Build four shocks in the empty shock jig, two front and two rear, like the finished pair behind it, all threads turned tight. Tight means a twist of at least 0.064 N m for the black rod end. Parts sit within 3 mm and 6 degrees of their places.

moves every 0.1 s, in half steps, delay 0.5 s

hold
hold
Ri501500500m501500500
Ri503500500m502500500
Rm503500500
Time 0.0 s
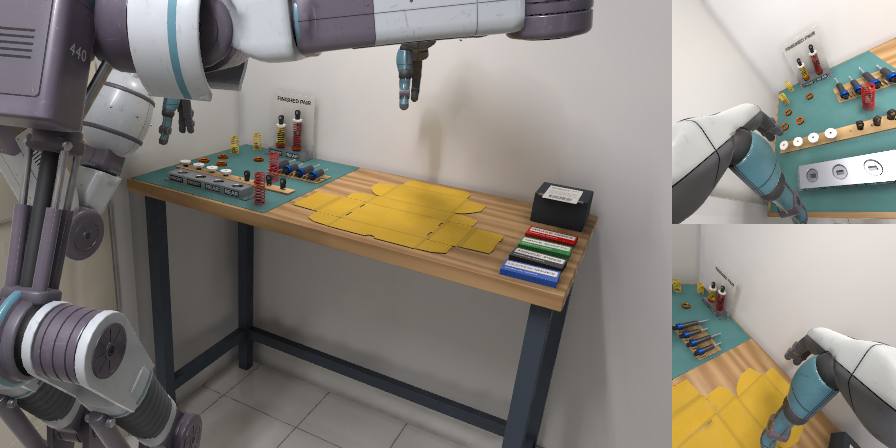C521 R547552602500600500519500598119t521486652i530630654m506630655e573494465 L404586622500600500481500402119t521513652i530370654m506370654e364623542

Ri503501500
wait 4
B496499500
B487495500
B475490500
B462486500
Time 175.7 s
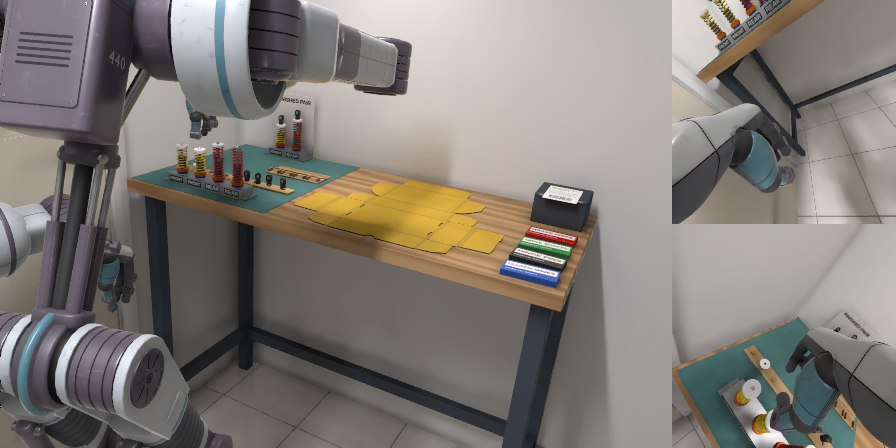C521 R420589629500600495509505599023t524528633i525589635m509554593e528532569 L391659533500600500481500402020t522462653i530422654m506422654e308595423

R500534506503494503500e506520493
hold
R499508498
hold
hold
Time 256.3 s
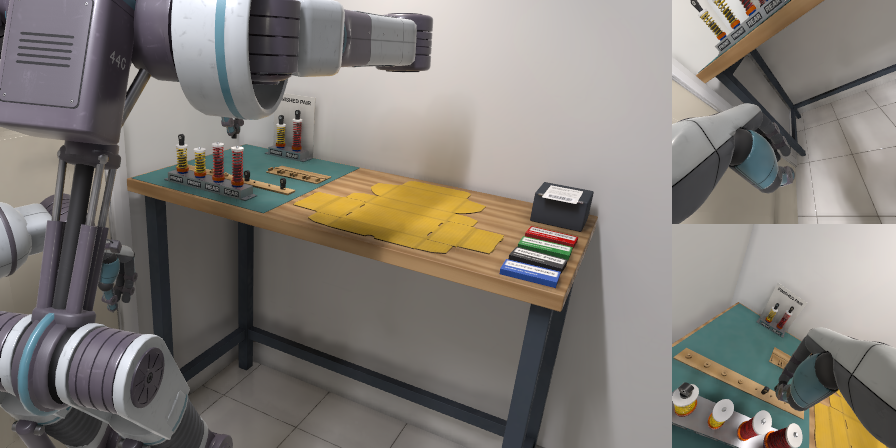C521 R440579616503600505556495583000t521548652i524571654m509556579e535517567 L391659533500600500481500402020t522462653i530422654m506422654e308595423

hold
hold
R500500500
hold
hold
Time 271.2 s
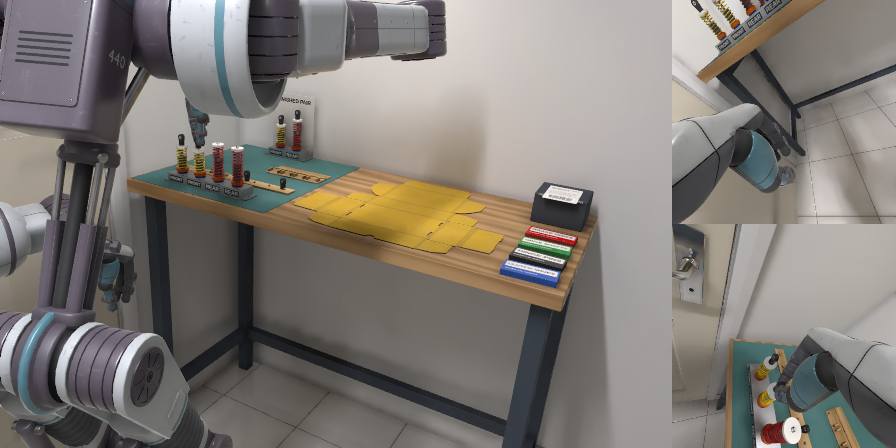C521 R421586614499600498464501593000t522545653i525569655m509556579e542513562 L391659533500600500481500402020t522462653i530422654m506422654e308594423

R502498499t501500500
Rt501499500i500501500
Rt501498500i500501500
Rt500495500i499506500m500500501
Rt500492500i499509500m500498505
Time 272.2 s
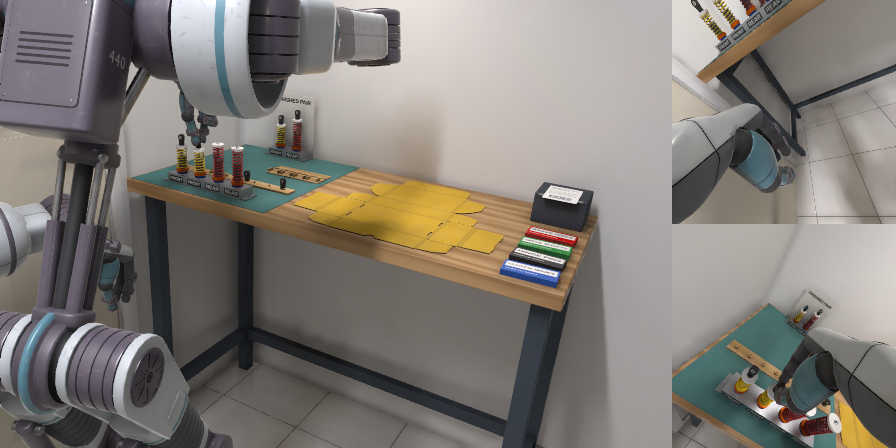C521 R421586614500600500544500590002t522541653i524572655m509556579e522518573 L391659533500600500481500402020t522462653i530422654m506422654e308594423

R502500499500404500500m500500503e588476455
R504498498501398502500
R502498499499402503500m500500503e577482451
R500500500499406503500
R498498501499416503500e542472470
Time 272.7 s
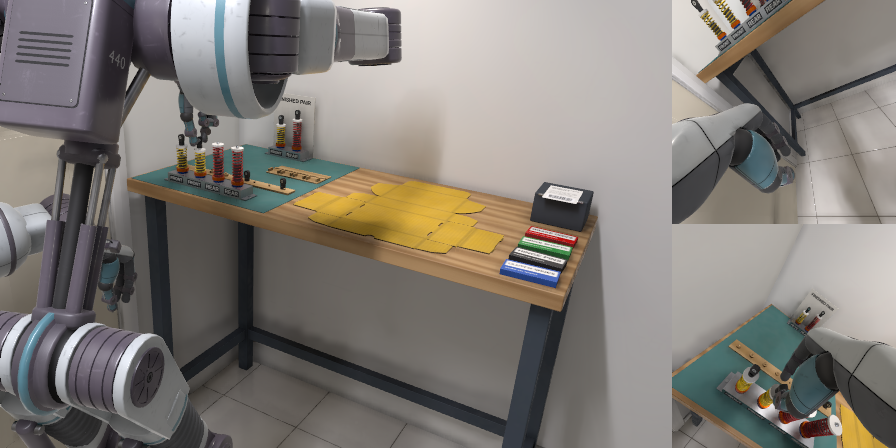C521 R421586614500600500537500593011t522536653i523580655m509555588e524517572 L391659533500600500481500402020t522462653i530422654m506422654e308594423

R500502500499428503500e523458482
R498498501499434503500
R501498502499438503500
R501500502497440503500
R501500502497442503500
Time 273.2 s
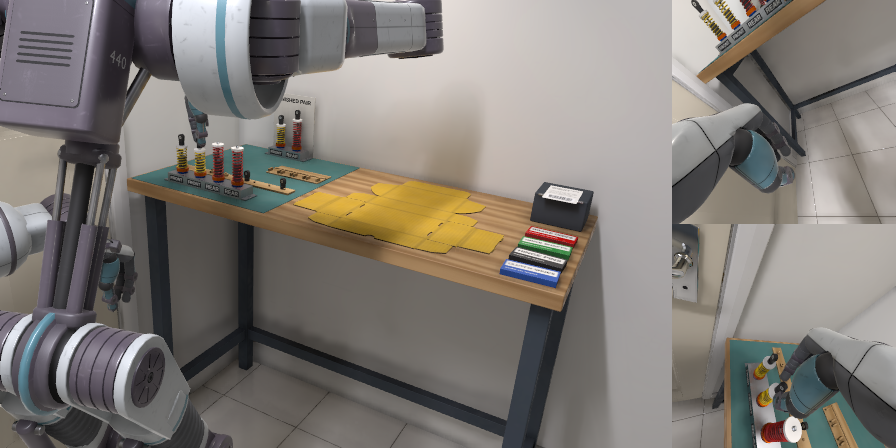C521 R421585614502600500453501588011t521536653i523580655m509554592e542511562 L391659533500600500481500402020t522462653i530422654m506422654e308594423

R498500501499442503500e496564506
R497500499498436501500e489610509
R497500499498428501500e472636511
R498500501498420501500e452612520
R500502500499412498500
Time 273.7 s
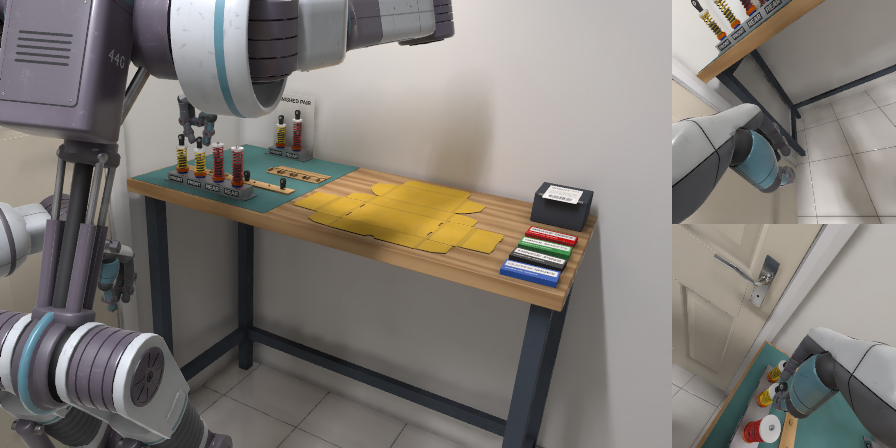C521 R420585614501600500411501545011t521536653i523580655m509554593e545505559 L391659533500600500481500402020t522462653i530422654m506422654e308594423

R499502498499404498500
R497498499499398498500
R497500499497406499500e409496546
R498498501497442497500
hold
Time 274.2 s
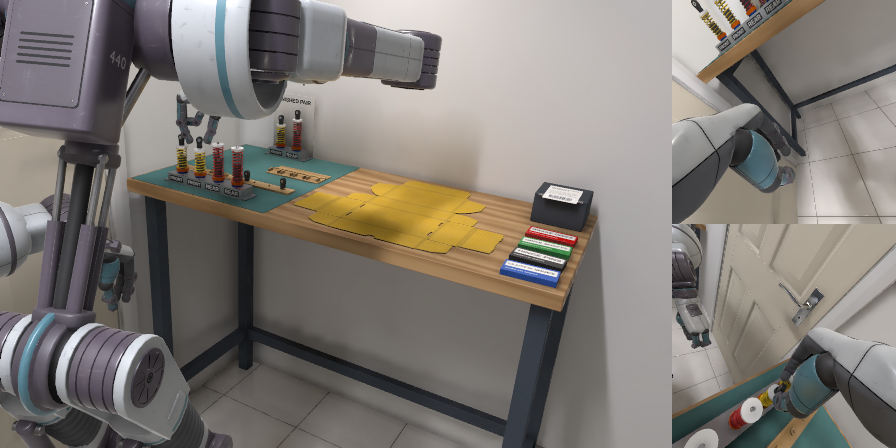C521 R420585614499600500401499485011t521536653i523580655m509554593e540529562 L391659533500600500481500402020t522462653i530422654m506422654e308595423

hold
hold
hold
hold
hold
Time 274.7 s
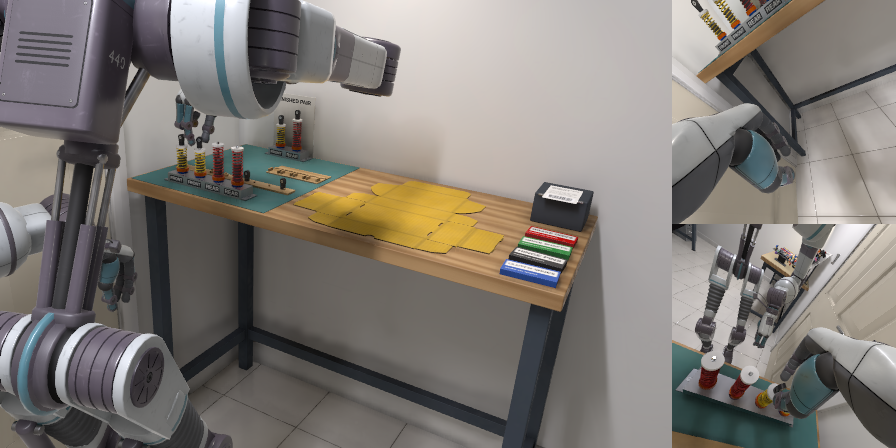C521 R420585614498600500440499420011t521536653i523580655m509554593e521533572 L391659533500600500481500402020t522462653i530422654m506422654e308595423

R500500500500492500500i500499500
R502500499502454499500t500504500i501495500
R499500498500420500500t500505500i501494500e430486529
R496500500500436500500t500505500i501494500
R496500502499474498500t500505500i500494500
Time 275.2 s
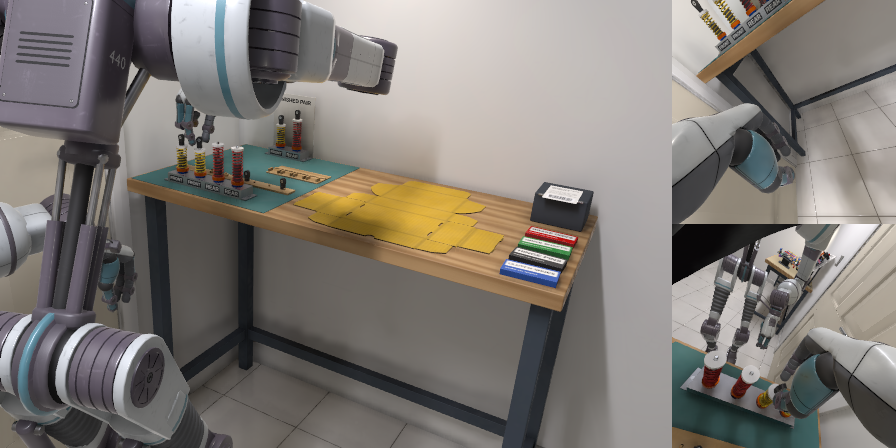C521 R420585614500600499440499420011t521536653i523580655m509554593e520532572 L391659533500600500481500402020t522462653i530422654m506422654e308594423

Rt500504500i500496500
R504500498500506500500t500504500
R502500499502546499500t500502499i501497499
R500502500502588499500t500507498i501491497m500500498e577512471
R503502501500610500500t501511496i502486495m500499496
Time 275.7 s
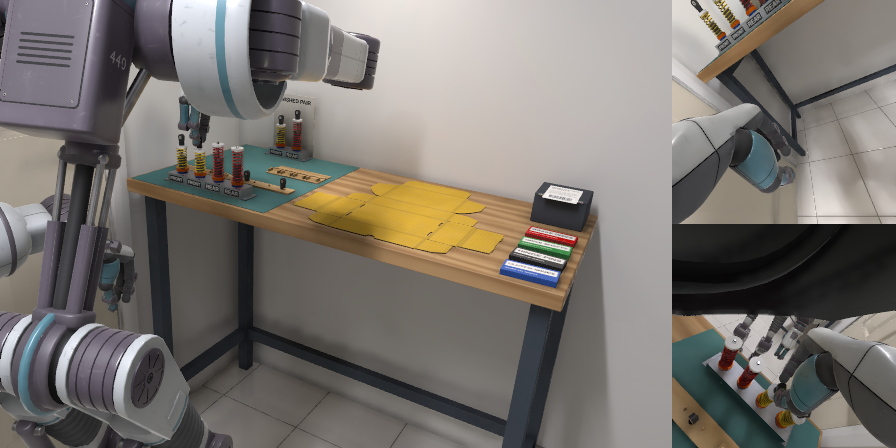C521 R420585613499600500476499403004t522540653i524574655m509554593e510531576 L391659533500600500481500402020t522462653i530422654m506422654e308595423

R503500501499614503500t502513496e606506448
R503500501502610504500t502513496i502487496m500500496
R501500502502606504500t502513496m500500496e594474450
R500500500502594504500i502488496m500500496e578460459
R500500500502582504500t502511497i502490496m500500496
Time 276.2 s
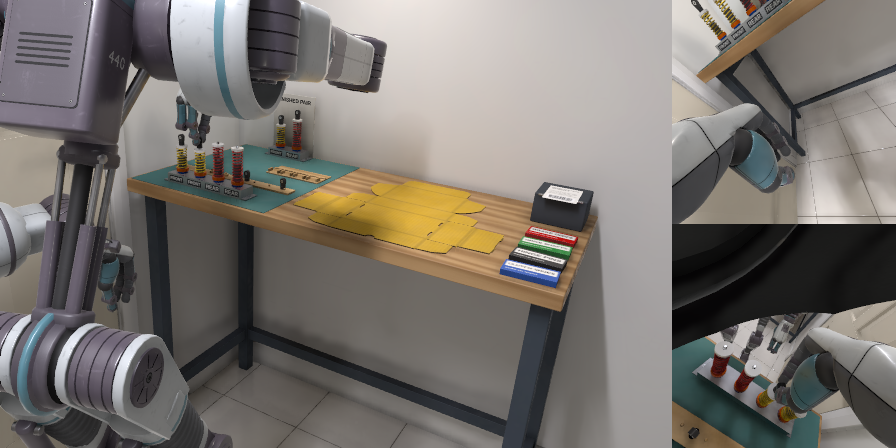C521 R420586614501600500449501414000t521544653i525569655m509554593e517532573 L391659533500600500481500402020t522462653i530422654m506422654e308595423

R500500500502574504500t502509497i501492497m500500496e543462474
R501500502502570504500t502508498i501493498m500500496
R502500499503566501500t502507498i501494498m500500496e521452487
R502500499503564501500t502508498i501492498m500501497
R500500500503564501500t502507498i501493498e504482498
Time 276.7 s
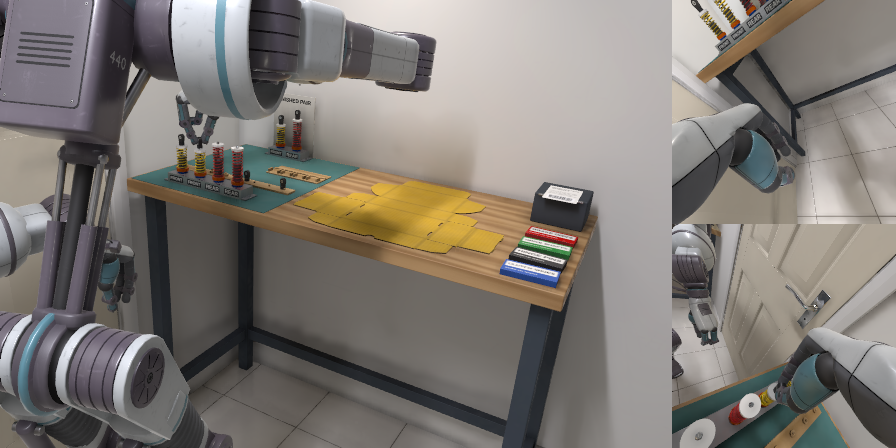C521 R420586614501600499400501493000t521544653i525568655m509554586e540527562 L391659533500600500481500402020t522462653i530422654m506422654e308595423

R500502500500568500500i501494498m500502499
R500500500502572499500t502506499i501495498
R500500500502578499500t501505499i500496499e473518520
R500500500502588499500m500500501
R500500500502598499500e435520542
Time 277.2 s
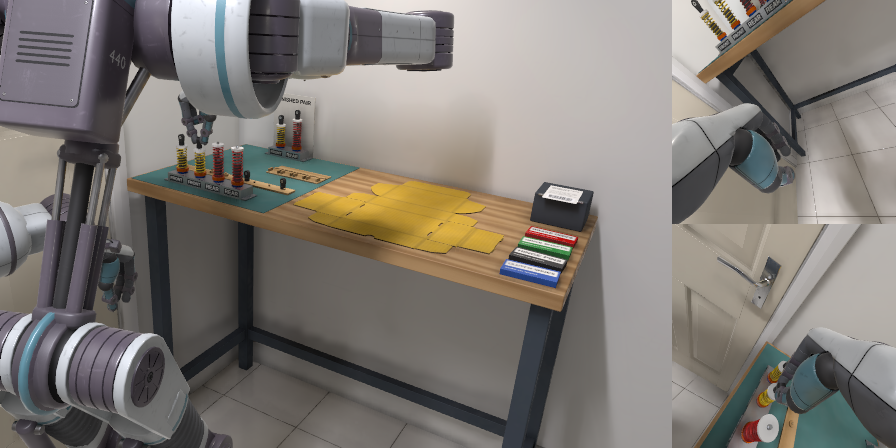C521 R421585614500600499415501553000t521544653i525568655m509554580e547517558 L391659533500600500481500402020t522462653i530422654m506422654e308594423

R498500501502606499500t501504499i500496499
R498500501501610497500t501503499i500498499m500499502e397522555
R500500500500584496500t500501500i500499500m500500501
R499500498502546495500t501500500i500501500m500500499
R499500498502518495500t500499500
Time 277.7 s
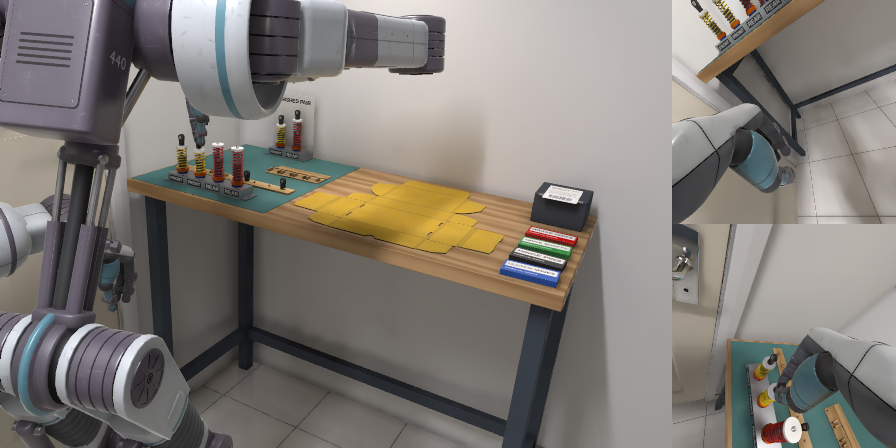C521 R421586614499600499468501595000t521544653i524569655m509556579e542521562 L391659533500600500481500402020t522462653i530422654m506422654e308595423

R500500500501506497500i500501500
Rt501499500i500501500
Rt501498500i500502500
Rt501494500i499507499m500500502
Rt500492500i499510500m500500505
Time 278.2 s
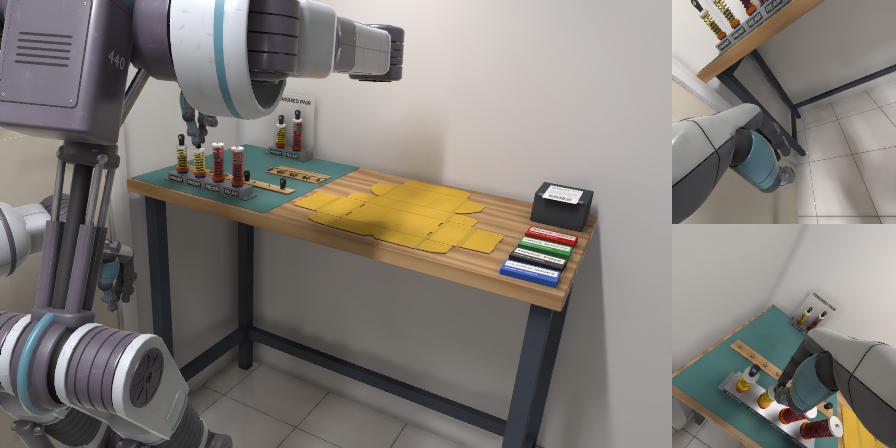C521 R421586614499600500542501591000t521543653i524569656m509556581e524526572 L391659533500600500481500402020t522462653i530422654m506422654e308595423

Rt500494500i499508500m500499505
Rt500498500m500499509
R500500500500494500500t500501500
R500500500500458500500m500502505e541482483
R500500500500420500500m500500503
